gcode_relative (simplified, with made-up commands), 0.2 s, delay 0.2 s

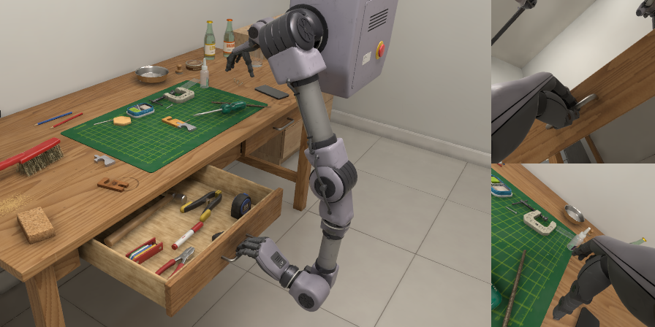R 595 -424 879, 0 0 -100, 100 0 0, 96, tips 15 -12 123, 26 105 124, 5 106 125, -16 106 122, -40 102 103. L 80 285 671, 93 0 -36, -36 0 -93, 0, tips 14 -43 123, 21 -53 125, 5 -50 125, -12 -56 122, -30 -57 109. Base. Camera -475 1181 1555, 46 -73 -50, -83 -56 5

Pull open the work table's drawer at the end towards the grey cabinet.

T2 G91 G1 X-9.9 Y0.1 Z0.0
